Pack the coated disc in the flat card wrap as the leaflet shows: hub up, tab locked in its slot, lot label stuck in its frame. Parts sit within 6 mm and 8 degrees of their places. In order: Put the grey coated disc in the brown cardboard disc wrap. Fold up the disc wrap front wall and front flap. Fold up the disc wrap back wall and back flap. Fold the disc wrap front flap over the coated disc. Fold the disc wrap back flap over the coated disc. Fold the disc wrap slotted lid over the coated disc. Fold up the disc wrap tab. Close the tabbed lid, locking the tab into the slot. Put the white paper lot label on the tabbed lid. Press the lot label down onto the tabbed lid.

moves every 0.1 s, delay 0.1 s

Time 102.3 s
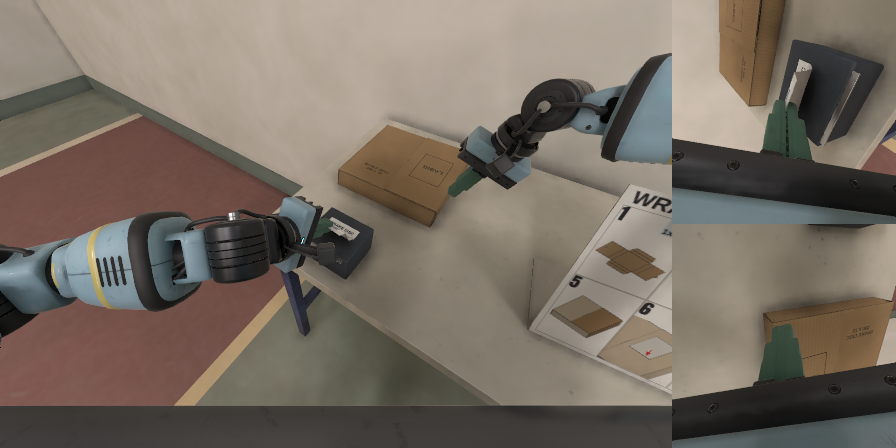C551 R562598348466593516415463538000e618525276 L498600329550558564465582455000e394573283 E500550

L505467507e506482511
L503465503e503480509
L501477500e501487505
Le500496502
hold
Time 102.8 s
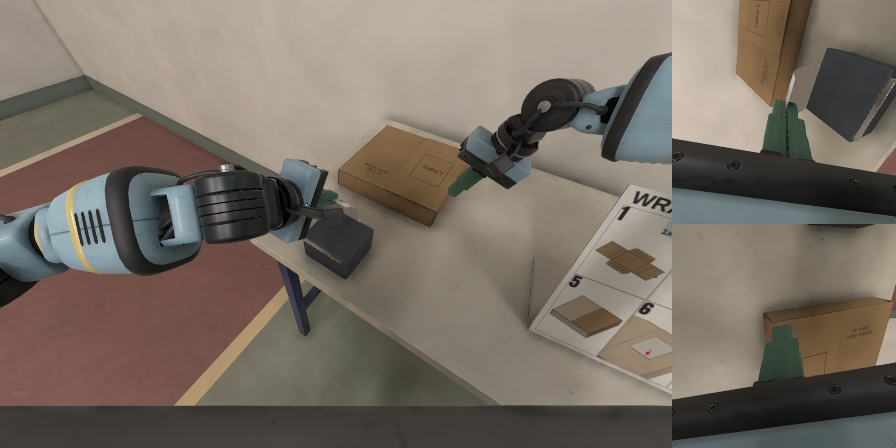C551 R562598348466593516416462538000e618525276 L500584332550558565464582455000e397564288 E500550

hold
B501500499
B508497494
B521493485
L502502503 B534487476
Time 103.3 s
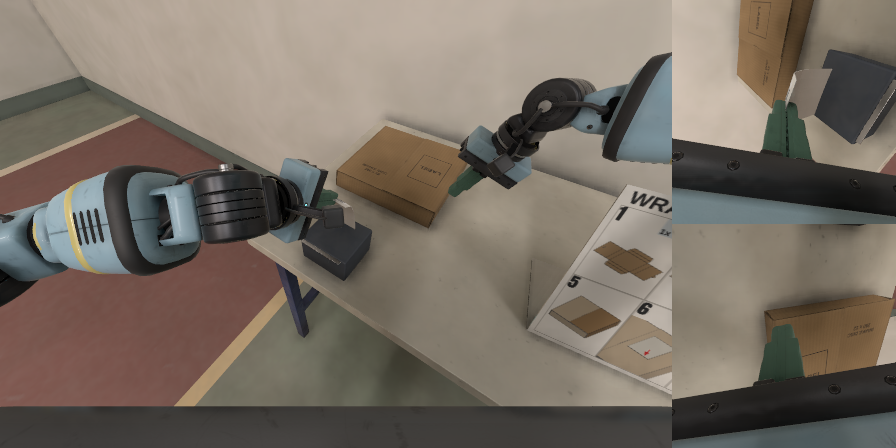C551 R563597349466593516415463538000e618525276 L500584332550557565465582455000e397564287 E500550

B545483468
B552480463
L501500501 B554480461
B551481463
B543483468
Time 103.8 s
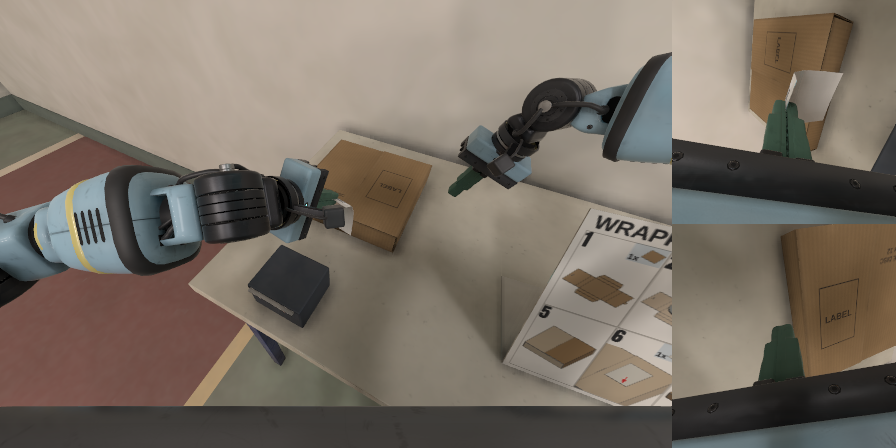C551 R562598348466593516416462538000e616525274 L500584332550558565464582455000e395564283 E500550

B532487476
B519493486
hold
hold
hold
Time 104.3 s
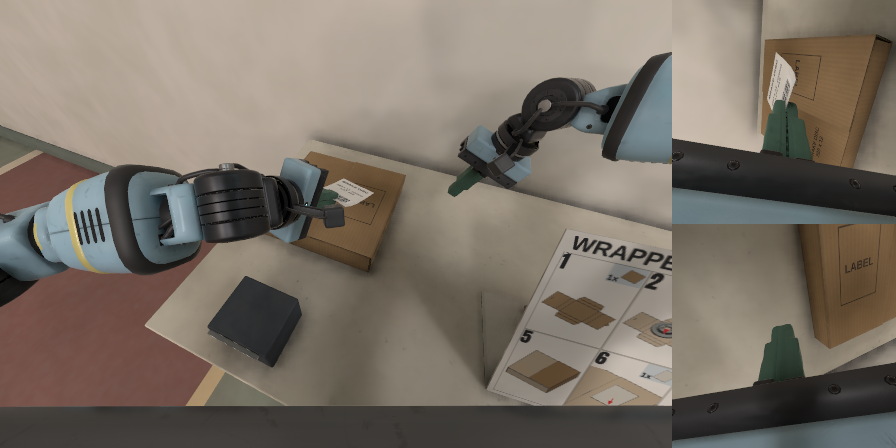C551 R562598348466593515416462538000e618525275 L500584332550558565464582454000e397564288 E500550

hold
hold
hold
hold
hold
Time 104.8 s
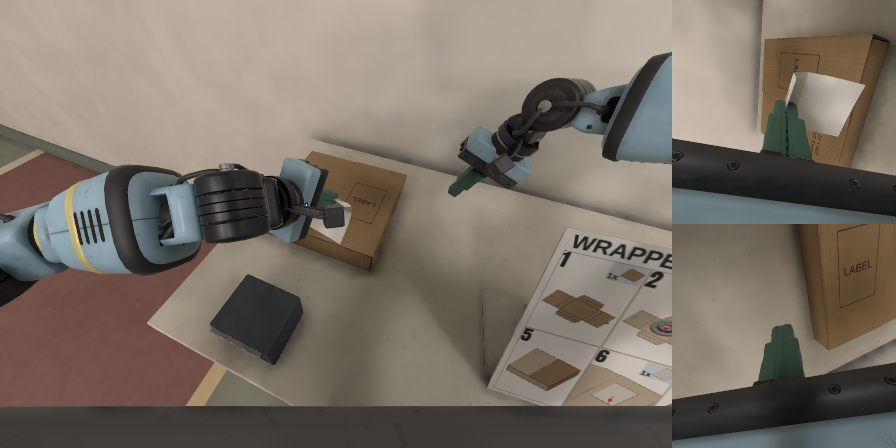C551 R562598348466593516415463538000e618525275 L500584332550558565464582455000e397564288 E500550

hold
L510501518499497501500
L520502536498493501500
L525503542497492501500e539496519
L525503542497492501500e540493517
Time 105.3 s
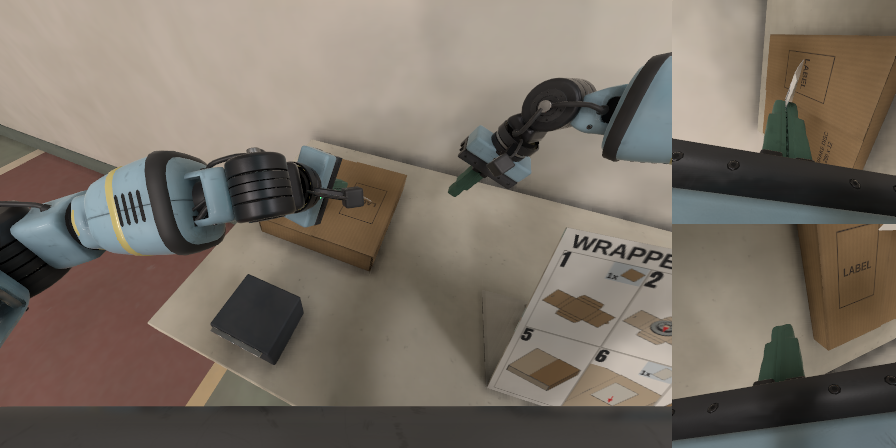C551 R562597348466593516415463538000e618525275 L506585342545559567467580451000e404565291 E500550

L524501542498492501500e541493514
L523502541498493502500e543494512
L522505539498493502500e542495509
L520507535498494501500e539496506
L513511524499496500500e526500502
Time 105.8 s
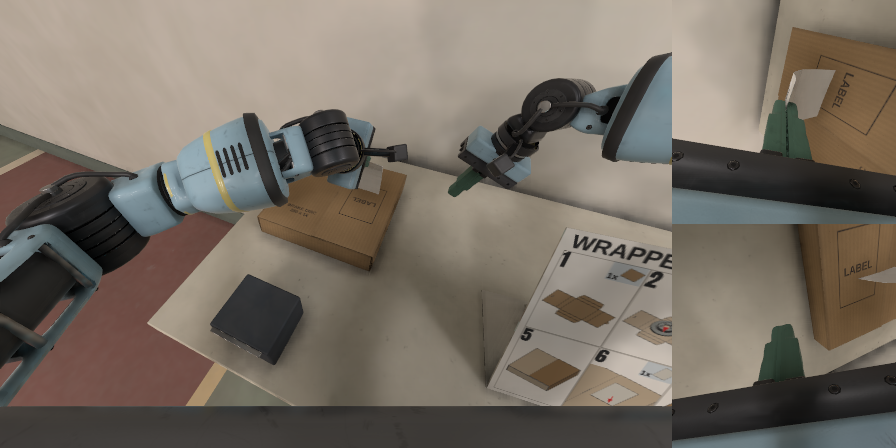C551 R562598348466593516415463538000e618525275 L519586364534564569472577443000e427561298 E500550

L506514512500498500500
L501510504
L500503501
hold
hold
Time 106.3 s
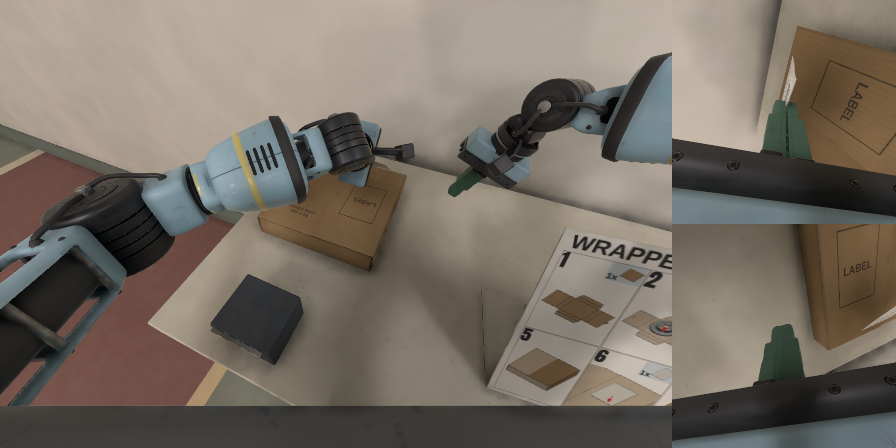C551 R562598348466593516415463538000e618525275 L522591369532564570473577442000e434562299 E500550

hold
hold
hold
L501500499
hold
